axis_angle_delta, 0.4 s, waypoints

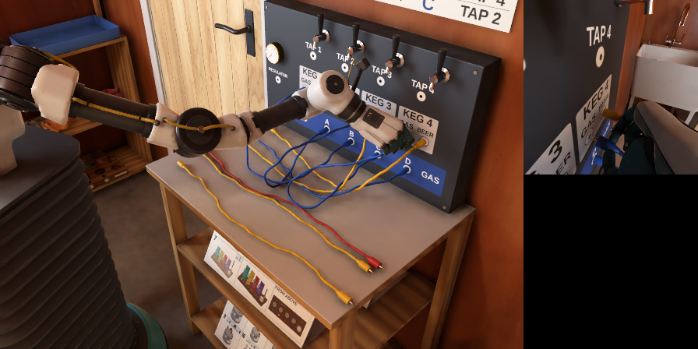R 472 -807 141, 45 -30 -84, -39 -91 12, 2, tips 18 34 106, 18 57 108, 6 45 63, -10 43 56, -22 42 51. Base. Camera -521 -944 754, 73 37 -58, 42 -91 -4

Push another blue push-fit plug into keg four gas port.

position: 0.7 -0.1 0.5; rotation: -0.39 -0.88 0.27 1.7; gripper: 0.0; thumb: 0.1 1.5 -0.8; index: 0.3 -1.5 -1.0; middle: 0.0 0.0 0.0; ring: 0.0 0.0 0.0; little: 0.0 0.0 0.0
base: 0.0 0.0 0.0
